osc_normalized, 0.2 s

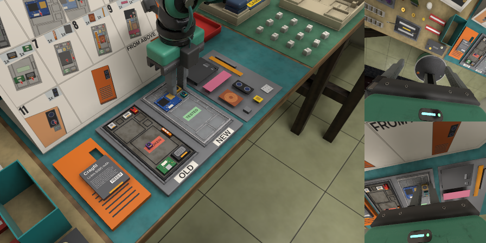R 545 -274 30, 0 0 -100, -24 -97 0, 19. L 499 183 234, 0 0 -100, 0 -100 0, 110. Camera 306 128 467, 31 -56 -77, -87 -49 1

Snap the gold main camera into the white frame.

[-0.002, 0.003, 0.037, 0.000, 0.000, 0.000, 0.45, 0.000, 0.000, 0.000, 0.000, 0.000, 0.000, -1.00]
